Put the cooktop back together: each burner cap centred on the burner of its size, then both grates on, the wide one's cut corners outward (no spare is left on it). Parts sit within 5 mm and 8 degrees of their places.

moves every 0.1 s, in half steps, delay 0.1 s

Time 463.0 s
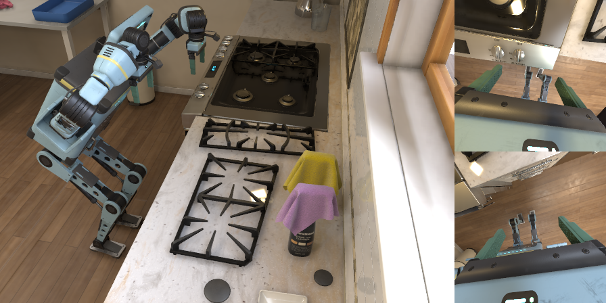C538 R422696582501600500473500404110e381678529 L469707658499600500473499404110e442683722

hold
R500502500 L500502500
Re500498497 Le500496503
Re499492496 Le501492504
Re497488494 Le500488506
R500502500e496486493 Le501486507
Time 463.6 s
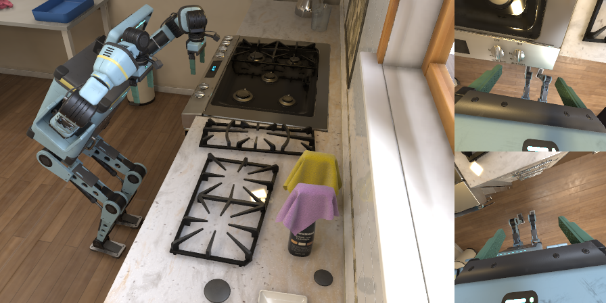C538 R422696582501600500473500404110e380678528 L469707658499600500473499404110e442682722

Re495482491 Le501484507
Re496480490 L501502499e501480510
Re496478490 Le501478510
Re496476490 Le501476510
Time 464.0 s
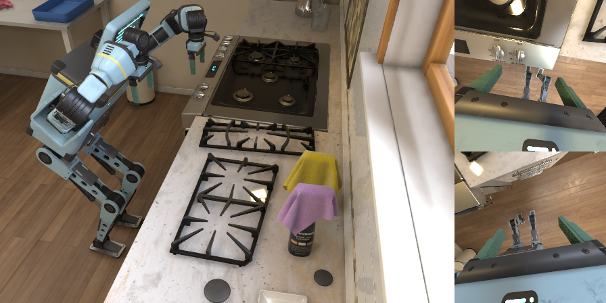C538 R422696582501600500473500404110e380674526 L469707658499600500473500404110e442679724

Re496476490 Le501478510
Re496476490 Le501476510
Re495476491 Le500476508
Re495478491 Le500476508
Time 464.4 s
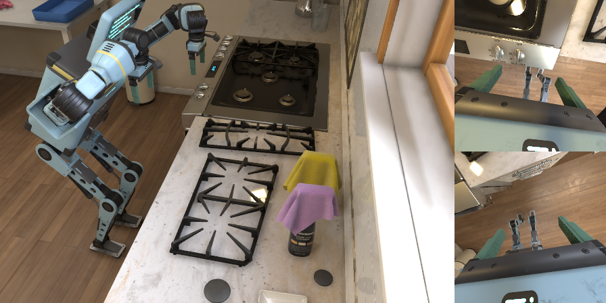C538 R422696582501600500473500404110e379669524 L469707658499600500473500404110e442673726

Re496478493 Le501478507
Re497480494 L500498500e500480506
R500500500e496484496 Le498484504
R499498499e497486497 Le498486504
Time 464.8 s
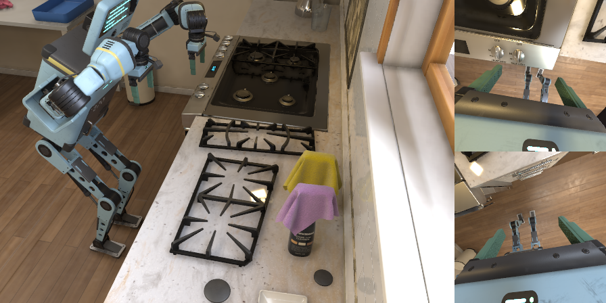C538 R422696582501600500473500404110e378664523 L469707658499600500473500404110e442668727

Re499490499 L499498501
R500498500
hold
hold
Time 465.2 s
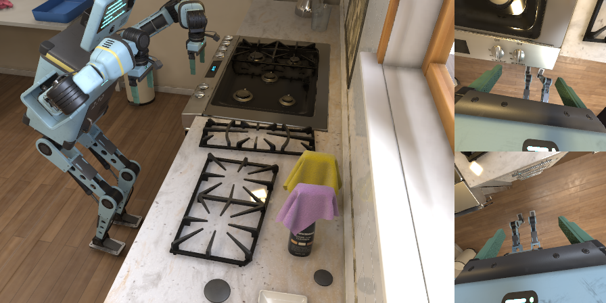C538 R422696582501600500473500404110e377662522 L469707658499600500473500404110e442666728

hold
B502499498
B507495494
B514490487
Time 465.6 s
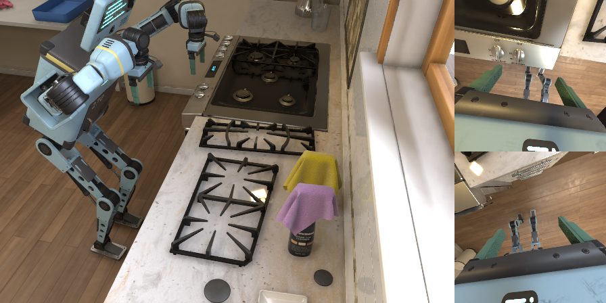C538 R422696582501600500473500404110e377662522 L469707658499600500473500404110e442666728

B521485480
R503502495 B528480474
B534475469
B539471463
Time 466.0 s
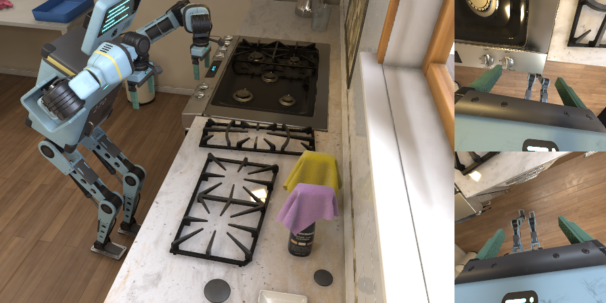C538 R425696569501600500468500405110e377662512 L475707642499600500468499405110e453666714

B544467458
L502500496 B547465455
B549463453
B551461451
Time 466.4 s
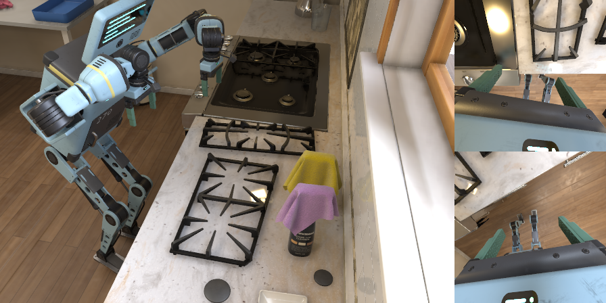C538 R428696540501600500456500410110e373662489 L488707606499600500456500410110e474666680

B552460451
B552460451
B550462452
B548464454
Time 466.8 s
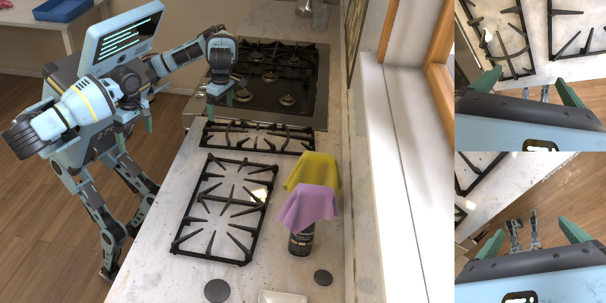C538 R427696505501600500444500417110e366662463 L496707562499600500444500417110e493666637

B545467457
B541470461
B535474467
B529478472
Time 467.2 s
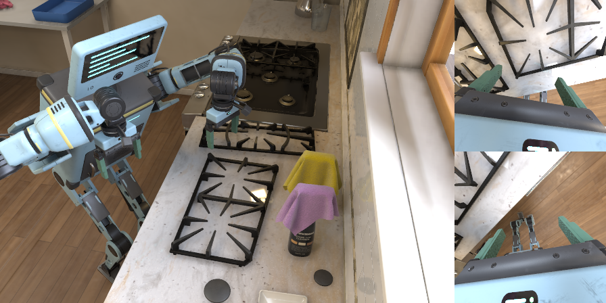C538 R422696474501600500433500425110e356662441 L498707521499600500433500425110e504666597

B523483478
B516488485
B509494492
hold
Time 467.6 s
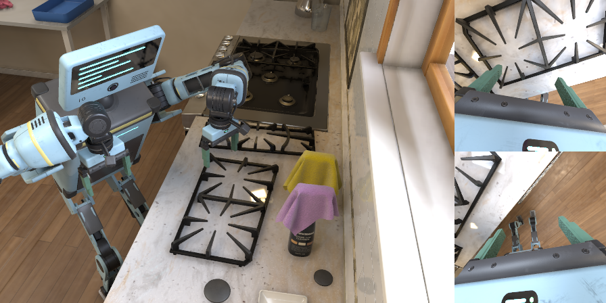C538 R418696458501600500428500430110e349662429 L496707500499600501428500430110e508666575

hold
hold
hold
hold
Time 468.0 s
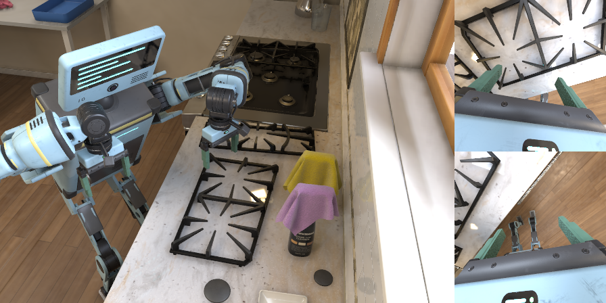C538 R418695458501600499428500431110e349662429 L496707500499600500428500431110e509666574

hold
hold
L516506518497502497472
L533512534495504494500
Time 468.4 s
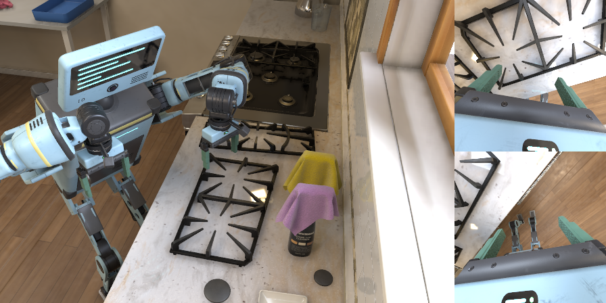C538 R418696458501600500428500431110e349662429 L496707499499600500428500431110e509666573

L555518555491504492500
L567522569488506489500
L574526574487508488500e514536603
L575526572487508488500e506536602
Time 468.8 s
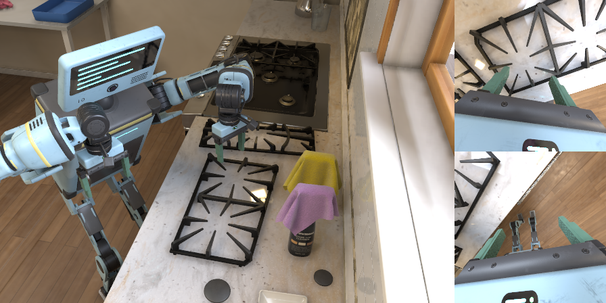C538 R418696458501600500428500431110e349662429 L507710510505600494426500433082e512672588

L580524568488506489500
L584524561488506489500
L592524549488506489500
L597522537488506489500
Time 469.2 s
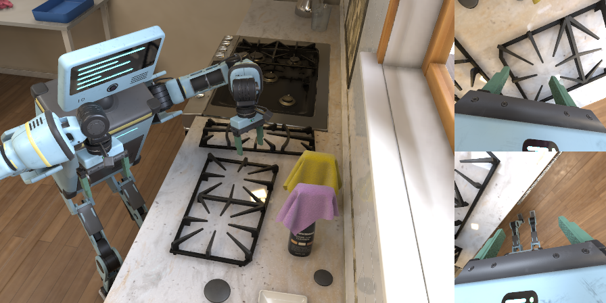C538 R417696458501600500428500431110e349662429 L524716525513598483422499437082e513681608

L602522524488506489500
L607520514488506489500e496518522
L607518506489506491500e500510506
L610516503488504492500e505512493
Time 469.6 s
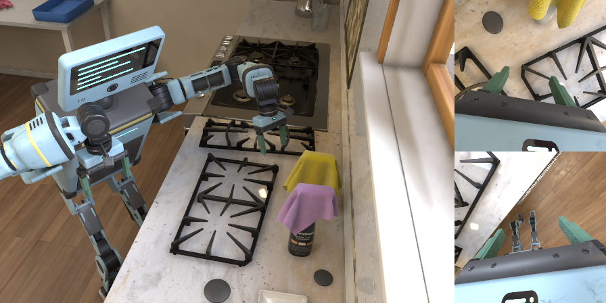C538 R418696458501600500428500431110e349662429 L546721531519595474419500441082e512688616

L607520503488504492500e508510485
L606522502489506491500e508508479
L603528499489506491500e510510472
L595536498489504491500e510514472
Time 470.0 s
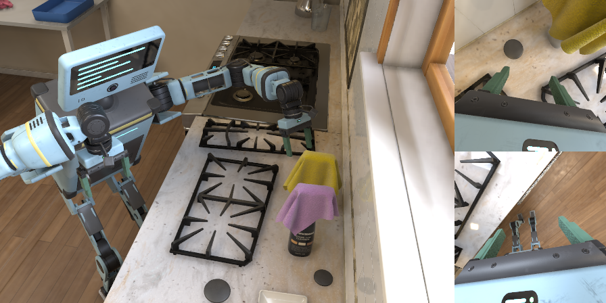C538 R418696458501600499428500431110e349662429 L569725533523591465417499445082e514690613

L565542498492502494500
L531544499
L511528498
L503508497499500499500
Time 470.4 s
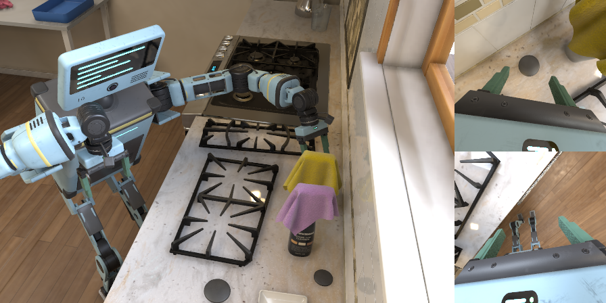C538 R418696458501600499428500431110e349661429 L583734533525588460416500447082e515693609

hold
L499500499
L499502499
L502514493
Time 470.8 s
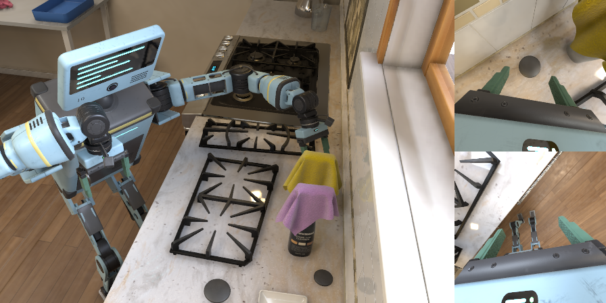C538 R418696458501600500428500431110e349661429 L584735533526588460415500447082e515693609

L506530486
L513546478
L516554475
L513548478
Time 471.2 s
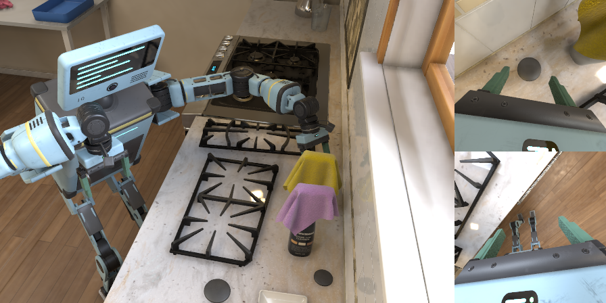C538 R418696458501600500428500431110e349661429 L585741530526588460416500447082e516695606

L509534484
L506522489
L505516493
hold
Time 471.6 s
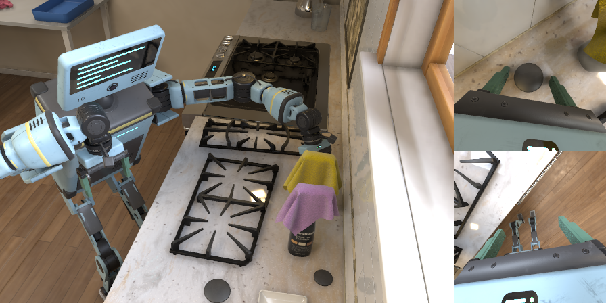C538 R418696458501600500428500431110e349661429 L587749526526588460416500447082e517698601

hold
hold
L501510499500500500490
L501512499500500500465
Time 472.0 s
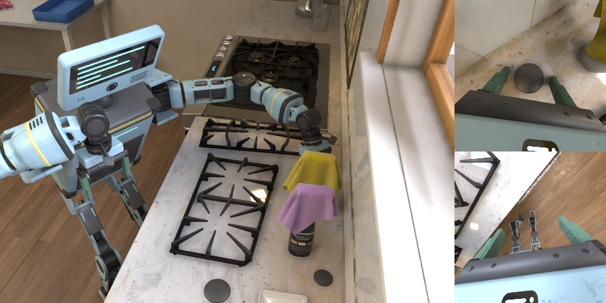C538 R417696458501600499428500431110e349661429 L588750526525588459415500447080e517699600

hold
L499514496
hold
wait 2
R501506477496502496464 L497502503e497494508
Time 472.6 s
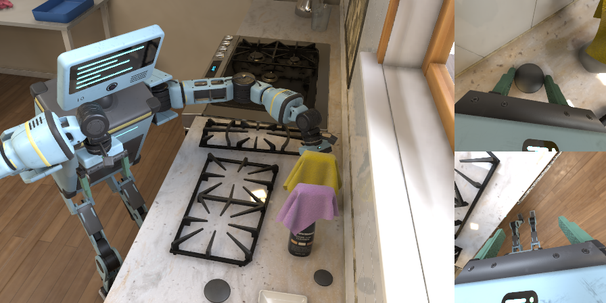C538 R417696458501600499428500431110e349662429 L588750526526587459416500446061e518699600

R501514453489504491500 L492486509e495486518
R498522429483504483500 L485458522e494478532
R496524412476506479500 L478426530
R494528401474506477500 L478410530
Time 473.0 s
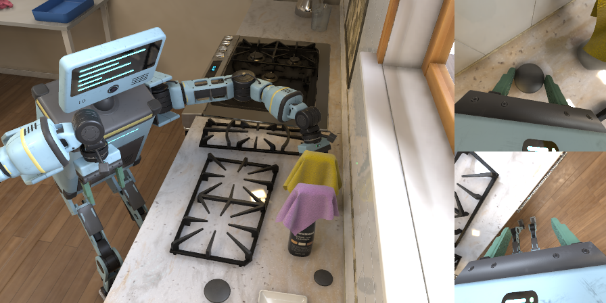C538 R418698449507599492427500432076e344665427 L586746528525588460415500447061e517696604

R494530398474506477500 L480410526
R497528398472506477500 L474436516
R497530398472508477500e445534496 L464466508
R496528402473508479500 L474490504
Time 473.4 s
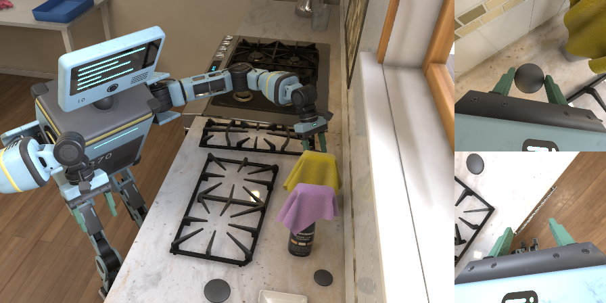C538 R417704427523593473423500436074e332673424 L581729533525588459415500447061e515692611

R495524405473506479500 L490496501
R496522420477504483500 L500500500500500500500
R498516443484504488500
R499506472
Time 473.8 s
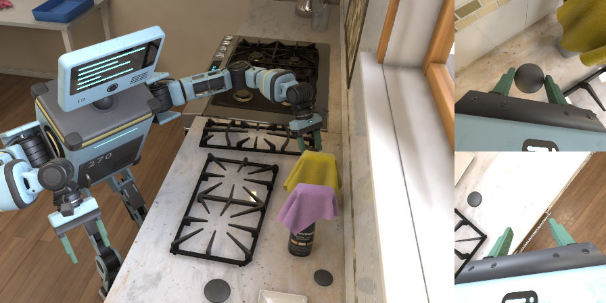C538 R416709408534582455421500439074e322681424 L578727534525588459416500447061e514692613

hold
R500500500 L500500500
hold
hold
hold
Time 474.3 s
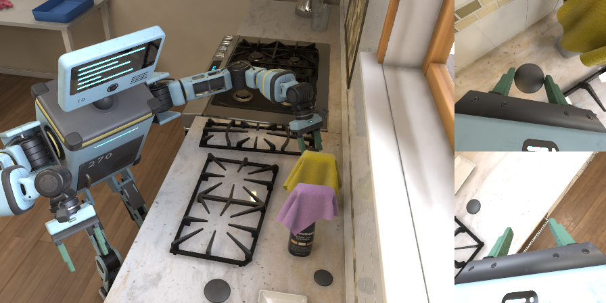C538 R416710404536580452420500440074e321682424 L578728534526588459416500446061e514692613

B500499501
B500497504
B500495509
B500491514
B500488519
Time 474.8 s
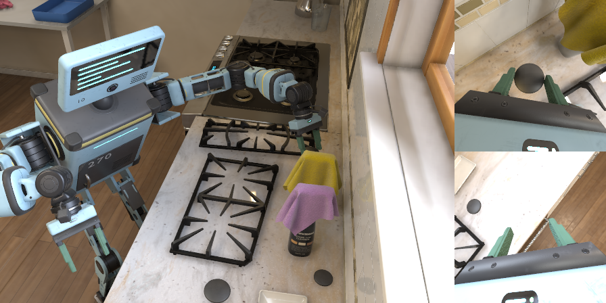C538 R417710404537580452421500439074e322682422 L577728536526588460416500445061e512692614

R499500499499500499500 B501485523
B501482528
B501479532
B501477536
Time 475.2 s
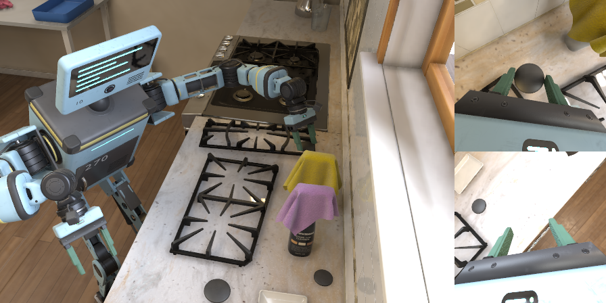C538 R423710402540579454425500434074e326683414 L574728545529588462420500440061e504692618

B501475540
B502472544
B502470547
B502468550
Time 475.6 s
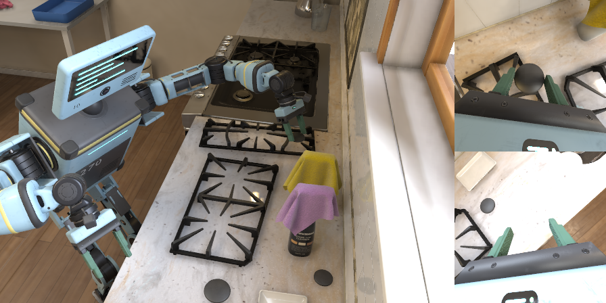C538 R434710401545579459433500426074e336683401 L567728560533588465428500431061e489692625

B502466553
B503464556
B503463557
B503463558
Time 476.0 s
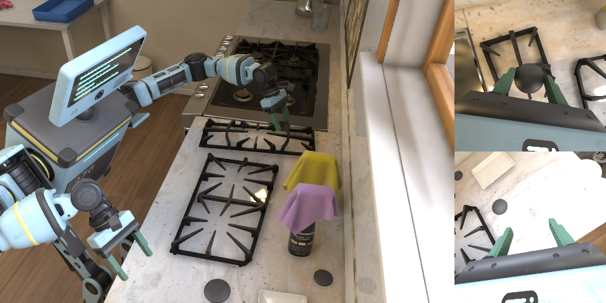C538 R448710401551579467446500416074e352683386 L555727579538588471440500420061e467692631

B503462560
B503461562
B503460562
B503460562
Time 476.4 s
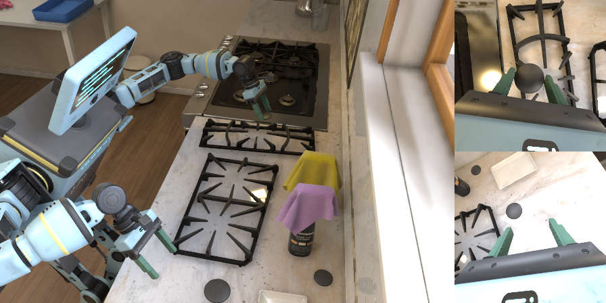C538 R465710403556579477462500408074e373683371 L537728598543588478455500411061e442692633

B503460562
B503461562
B503461562
B503462560
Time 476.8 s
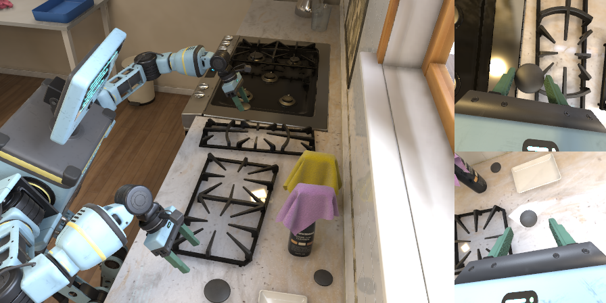C538 R481710409559579488480500402074e396683360 L516727614546588487472500404061e416692630

B503463557
B502464555
B502466554
B502468550
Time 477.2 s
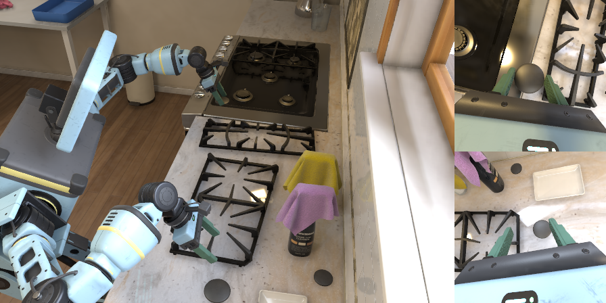C538 R495710417561579498497500400074e420683354 L494728625548588495490500401061e392692624

B502470548
B502472544
B502474541
B501476537
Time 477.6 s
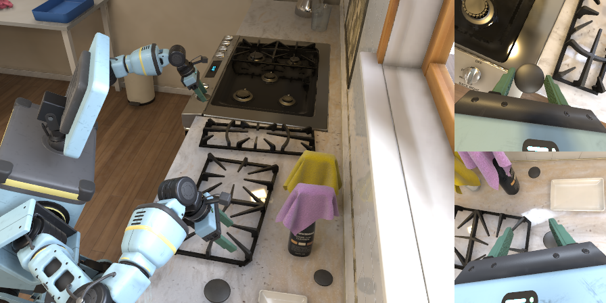C538 R505710426560579507512500401074e440683353 L474727631548588502504500400061e373692615

B501479533
B501481529
B501484525
B500487520
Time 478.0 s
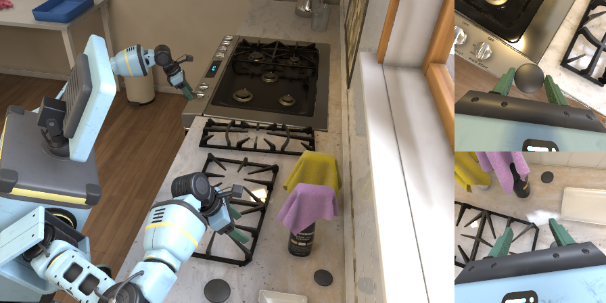C538 R512710432559579513522500402074e455683353 L460727633548588507514500401061e361692607

B500491515
B500494510
B500497505
hold
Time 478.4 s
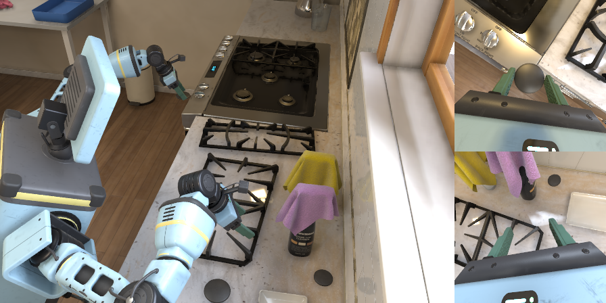C538 R515710436559579516526500404074e461683354 L453727634547588509519500402061e356692604

hold
R488506481
R475514458
R466524431
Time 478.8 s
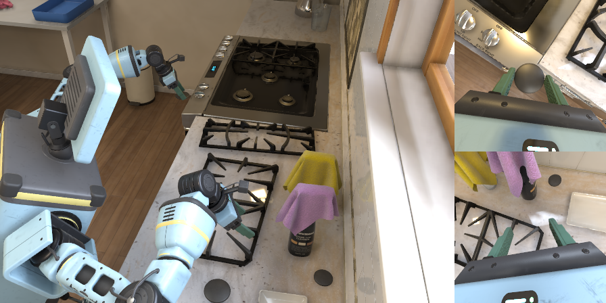C538 R514711435559579516527500404074e461683353 L452728634547588509519500402061e355692603

R469530418500498500500
R503536419
R543538434
R580532466
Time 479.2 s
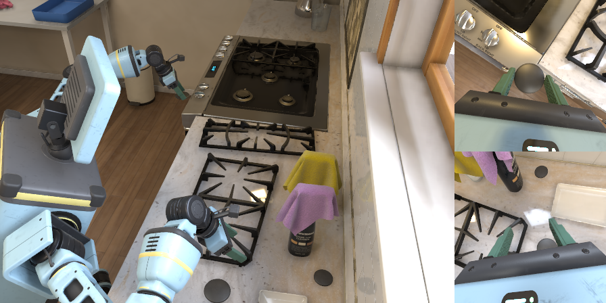C538 R510717419559579517527500404074e450692340 L452727634547588509519500402061e355692603

R601524493
R609518508e542486538
R608516510e547482547
R607512512e548482554
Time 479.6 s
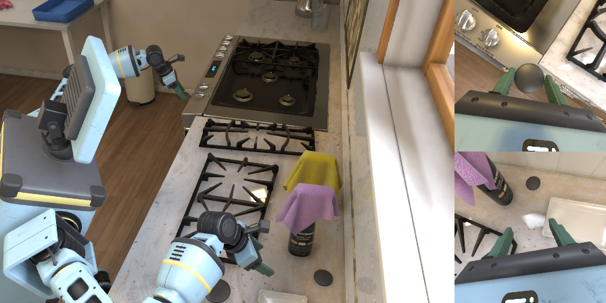C538 R529723415558580517528500404074e454693343 L452728634547588509519500402061e355692603

R606518513
R604524512
R597530513
R565542509499498499500
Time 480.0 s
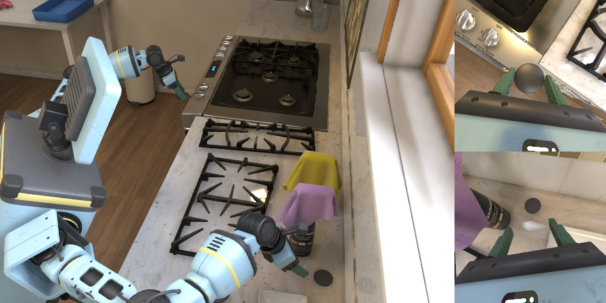C538 R552727417558580517528500404074e464691355 L452727634547588509519500402061e356692603

R534544505
R510528502
hold
hold
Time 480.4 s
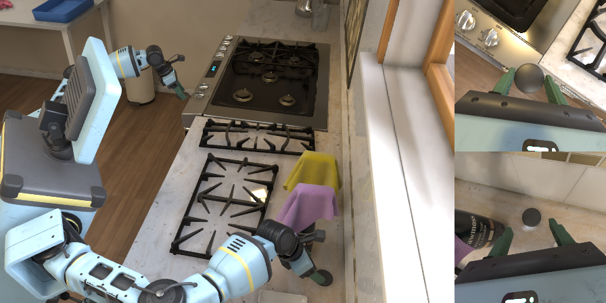C538 R561735418558580517529500404074e469693361 L452728634547588509519500402061e356692603

hold
R515518502
R531538505
R538554509
